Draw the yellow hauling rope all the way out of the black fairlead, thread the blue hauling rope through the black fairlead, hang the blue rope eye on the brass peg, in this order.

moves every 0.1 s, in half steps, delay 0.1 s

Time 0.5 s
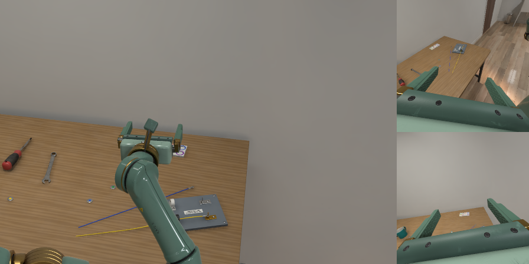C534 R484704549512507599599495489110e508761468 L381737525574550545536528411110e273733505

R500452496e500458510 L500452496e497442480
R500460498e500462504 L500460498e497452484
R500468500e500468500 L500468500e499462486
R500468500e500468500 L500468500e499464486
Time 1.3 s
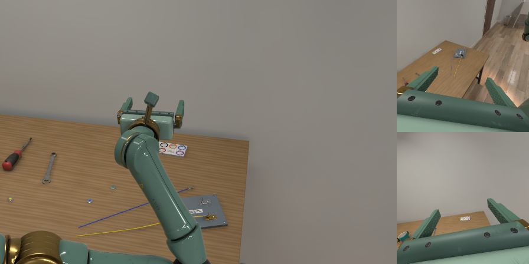C534 R485688549512507599599495488110e508746471 L381720525574550546536529411110e271713498

Re496496502
hold
R500500502
hold
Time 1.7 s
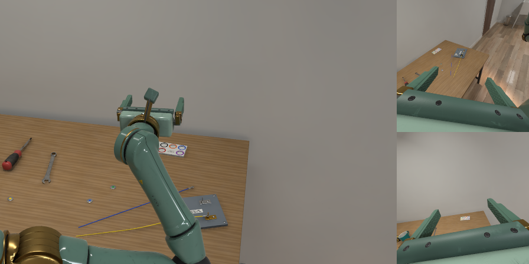C534 R484687550512508599599494489110e507744471 L381719525574550545536528411110e271710497

hold
B501499500
B504498501
B508496503
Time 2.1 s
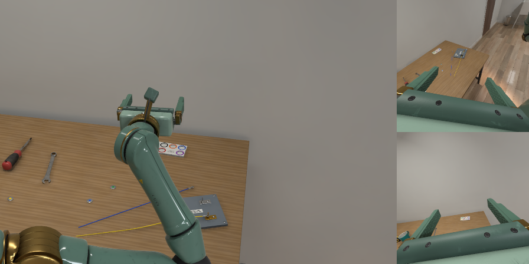C534 R484687550512507599599495489110e508744471 L381719525574550545536528411110e271710497

B511493504
B514491505
B518490507
B521488508
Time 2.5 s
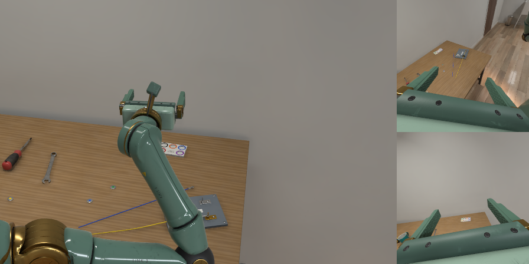C534 R485687558510507599599495490110e509744480 L382719532573550546537528411110e272710502

B524486508
B526485509
B528484510
B530483511
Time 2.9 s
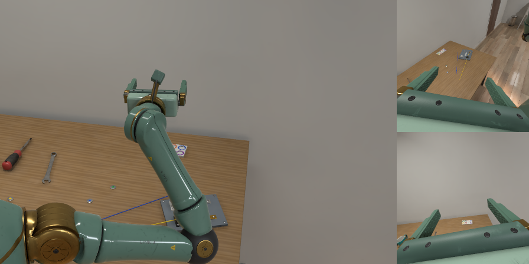C534 R486687573507507599600495493110e512744496 L384719544572550548539528412110e275710511

B531482511
B532481511
B532481512
B532481512
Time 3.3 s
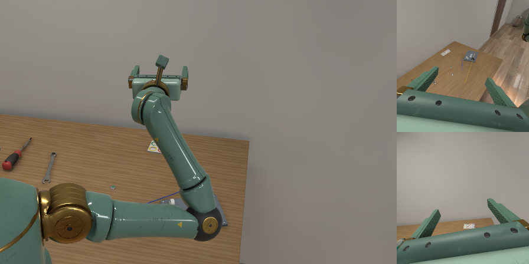C534 R486687591504507600600495496110e515744515 L385719559570550551542528414110e277710522

B532482511
B531482511
B529483511
B528484510
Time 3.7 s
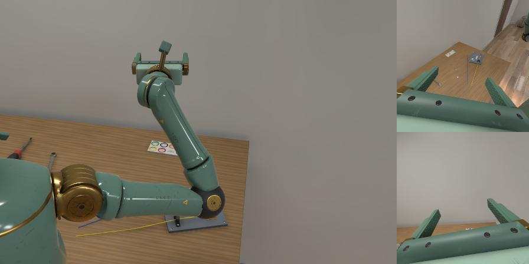C534 R485687607501508600600495499110e516744529 L385719572569550553545528415110e279710531

B526485509
B523486508
B520488507
B517490506
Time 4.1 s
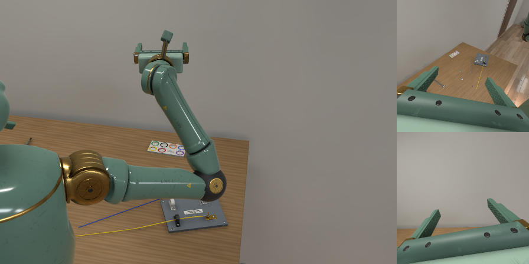C534 R485687623498508600600495502110e518744548 L386719585567550554547528416110e280710542

B514492505
B510494504
B506496502
hold
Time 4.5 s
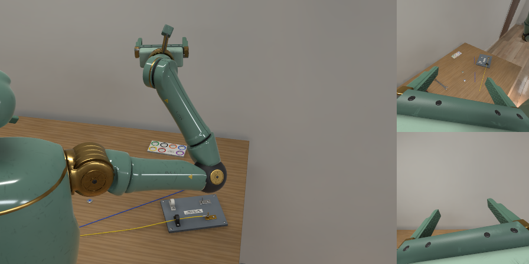C534 R484687629497508600600495503110e519744555 L386719590566550555548528417110e281710546

hold
hold
hold
hold
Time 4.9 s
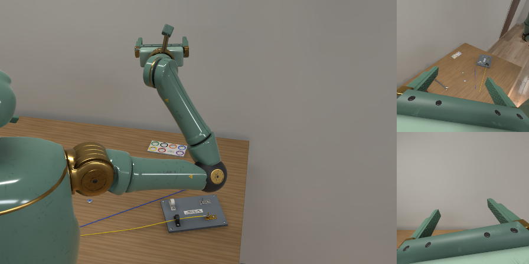C534 R484687629497507600600495503110e519744555 L386719590566550555548528417110e281710546

hold
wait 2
R498500500
R494502500500498500500
R488506501498494498500
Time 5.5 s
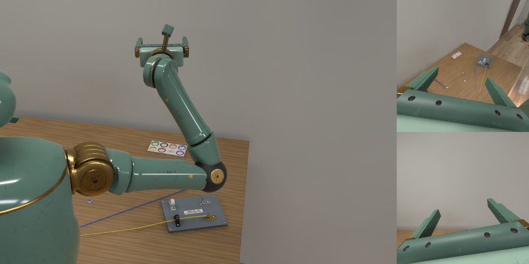C534 R484687629497507600600495503110e519744555 L386719590566550555548528417110e281710546

R482510503496490496500
R476514505496486496500
R470516503496482498500
R464520504494478498500e500506496
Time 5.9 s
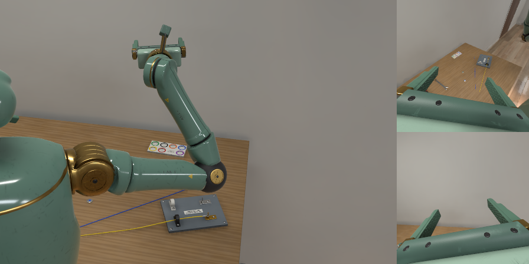C534 R481689630491510599599493510110e518744555 L386719590566550555548528417110e281710546

R456524502494476496500e502502492
R450526500494472498500e500504494
R444526497494468500500e498508496
R442526493494466502500e498510496
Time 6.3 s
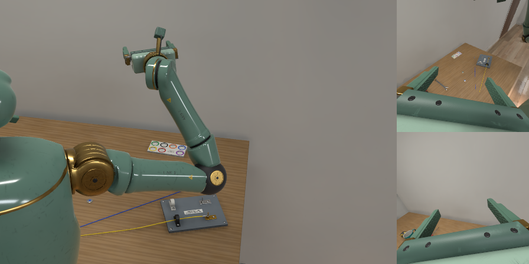C534 R470695631471515595595492530110e518746554 L386719590566550555548528417110e281710546

R439526487494462504500e498510494
R435526483492460506500e498512496
R435520479494458510500e498512496
R435514473495458516500e498514494
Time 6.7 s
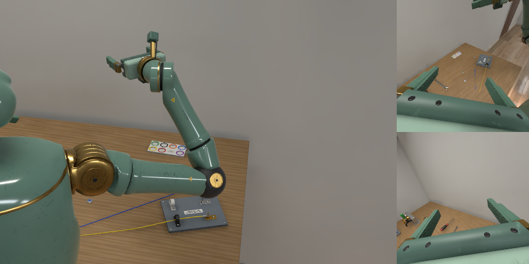C534 R459700629450518584585496552110e518747553 L386719590566550555548528417110e281710546

R439510469495458520500e498514492
R442502467495458526500e498514490
R450494464493460532500e498516490
R458486466494464538500e496516490
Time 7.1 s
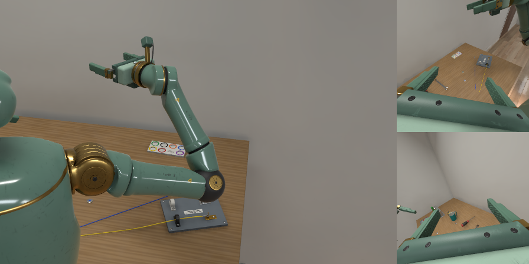C534 R445702623425511565566509575110e518750551 L386719590566550555548528417110e281710546

R471478471492466542500e496518490
R483470479490470546500e496516492
R495466488486476551500e498514490
R510466500482484555500e497518486
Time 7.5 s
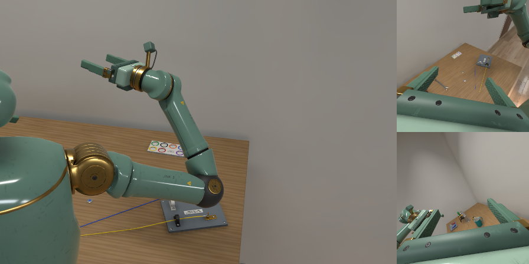C534 R438696617411485542536532587110e517753549 L386719590566550555548528417110e281710546

R525470513479490559500e495520484
R537478528475496559500e495520484
R548488546469502557500e495516484
R557504562460508556500e495516484
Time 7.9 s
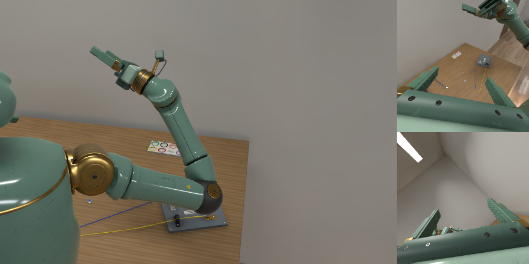C534 R444691621421456542512557582110e516757546 L386719590566550555548528417110e281710546

R563526571454512554500e495516482
R566552577450514550500e495518480
R564576581444516547500e495516480
R558602582438516541500
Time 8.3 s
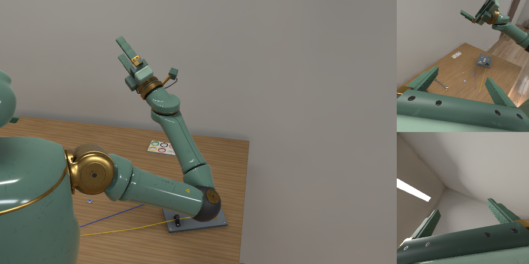C534 R458698636444447564490581558110e515760542 L386719590566550555548528417110e281710546

R547626574431516533500
R539646558429512529500e497512480
R526662541425508525500e495516478
R511674522423504521500e495514480
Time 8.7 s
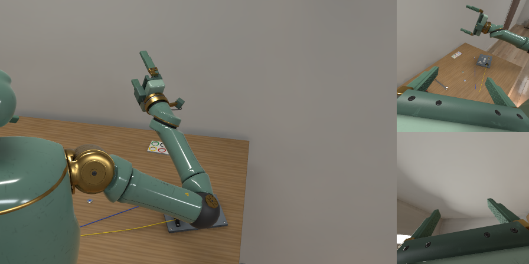C534 R467721649461469587474594522110e515762539 L386719590566550555548528417110e281710546

R498682500423500515500e495512478
R495692478422498505500e489520478
R504682466429500485500e483530479
R524652465446504464500e473538485
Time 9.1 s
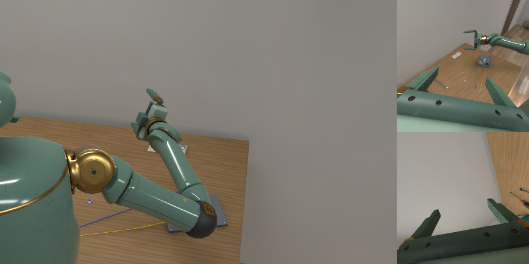C534 R467765650463521590463586465110e512768533 L386719590566550555548528417110e281710546

R549620472462506450500e466544492
R563598475469510443500e462546496
R569584475471512443500e458546500
R569574471470512445500e456544504
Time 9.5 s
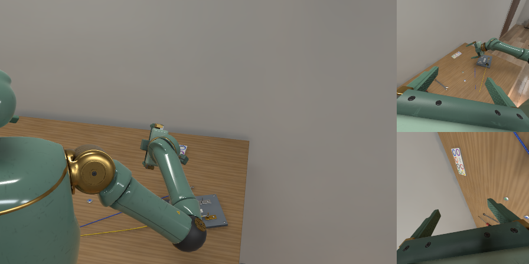C534 R477790644482556581490581442110e504778531 L386719590566550555548528417110e281710546

R567566467468512449500e454542506
R562556461468512453500e454538508
R558548457468510455500e456534508
R552540456466510459500e456532510
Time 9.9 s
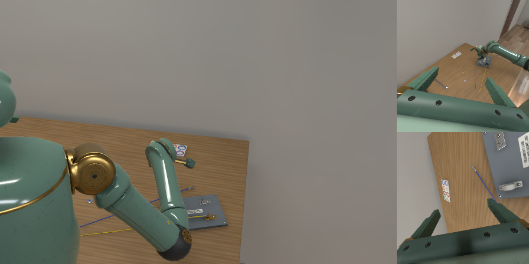C534 R490804636510575566512565425110e494786532 L386719590566550555548528417110e281710546

R546532454466510463500e456528512
R540524454468508465500e456526510
R534516454471506469500e458524510
R528512457471506473500e460520512
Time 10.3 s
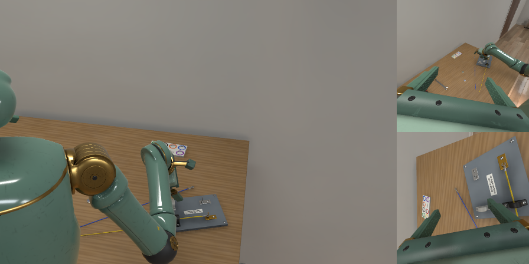C534 R498810628531582548520543412110e488790533 L386719590566550555548528417110e281710546

R524506459473508475500e464518512
R520504461475506477500e466514512
R516500465477504481500e470512509
R513498469479504485500e474510509
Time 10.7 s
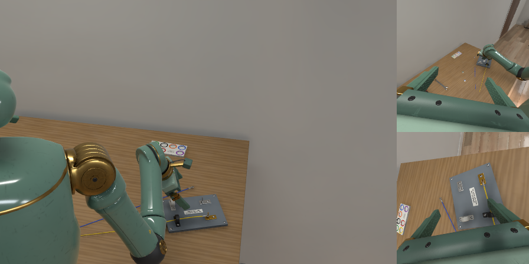C534 R503813619547584529523520405110e480794535 L386719590566550555548528417110e281710546

R511496473481504487500e476508509
R507496478485504489500e480506507
R505496484490502492500e484506505
R503498488492502494500e488504505
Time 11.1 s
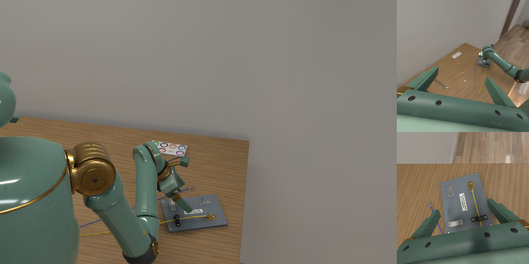C534 R505813613555582517522505403110e476795537 L386719590566550555548528417110e281710546

R502498492494502496500
hold
R500498498
hold
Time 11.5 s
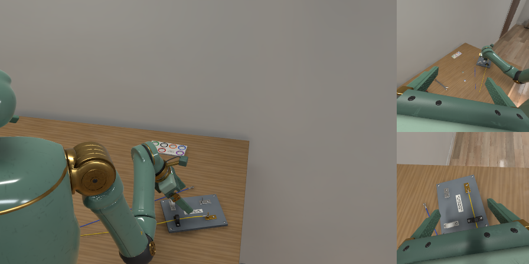C534 R505812611557581512521500402110e474796537 L386719590566550555548528417110e281710546

hold
R504502500500500500475
R514510497
R530520493500498500460
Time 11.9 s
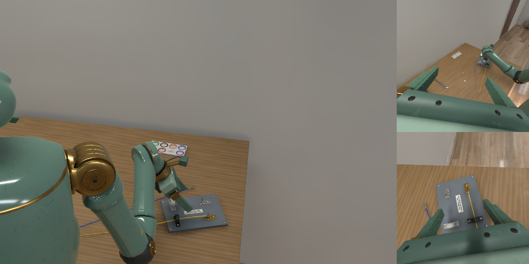C534 R506813611557581512521500402085e474796537 L386719590566550555548528417110e281710546

R546530490500498500460
R554538490500496502466
R546532490
R532520493
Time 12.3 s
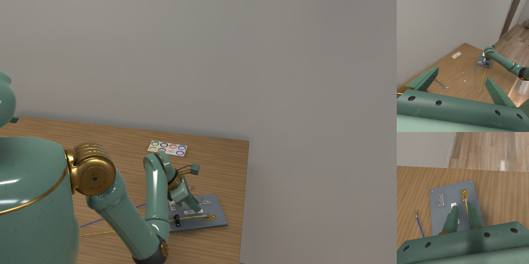C534 R515820609557581513523500403022e483793532 L386719590567550555548528417110e281710546

R516510495
hold
hold
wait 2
R504514500500500500496
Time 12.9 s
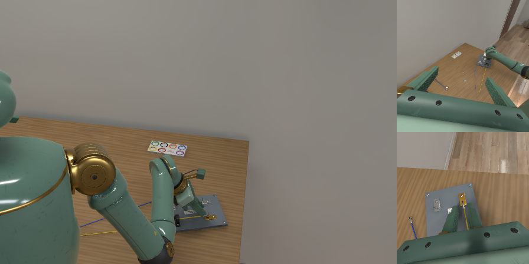C534 R518822608556582514523500403022e486791530 L386719590566550555548528417110e281710546

R508528500498500502494
R508526500
R504516500
hold
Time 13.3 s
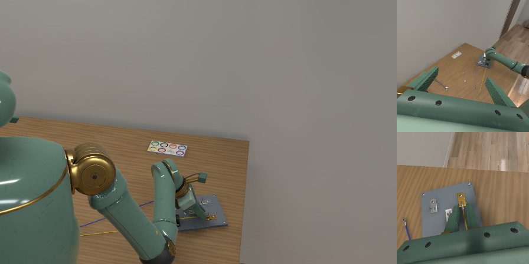C534 R519827608556582513523499403016e488790529 L386719590566550555548528417110e281710546

R500502500
hold
R500500500500500500484
hold
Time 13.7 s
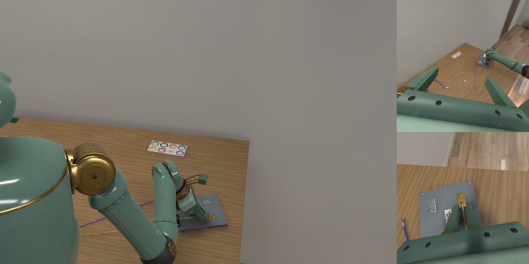C534 R519827609556582513523499403016e488790529 L386719590566550555548528417110e281710546

hold
hold
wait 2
R500486498
R502468500502500500500
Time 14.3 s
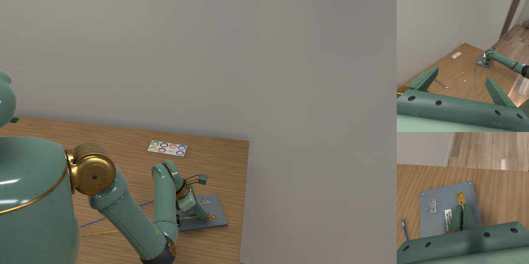C534 R519826608556582513523499403004e488790529 L386719590566550555548528417110e281710546

R508450502504500496500
R514434503504500492500
R524416507503500488500
R532402509503500486500
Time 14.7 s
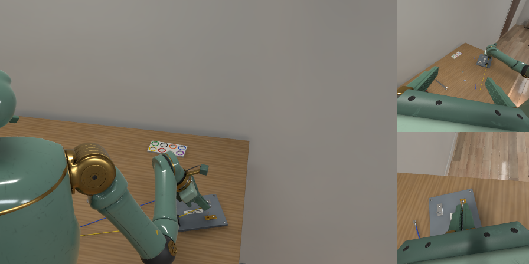C534 R521815609559580515524501403004e488790530 L386719590566550555548528417110e281710546

R536396508503500484500
R536394508503500484500
R536394508503500486500
R536394508503502486500
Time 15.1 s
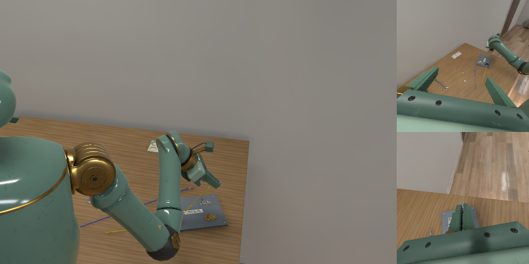C534 R529794611567573517524501403004e490788536 L386719590566550555548528417110e281710546

R534394508503502486500
R534392508503500484500
R534394508503500484500
R534394508503500486500
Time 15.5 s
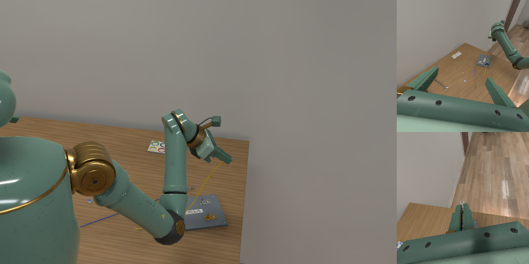C534 R537771612574565518524500403004e493784547 L386719590566550555548528417110e281710546

R534394508505500486500
R534394508505500486500
R534394508503500486500e540444534
R532398507503500486500
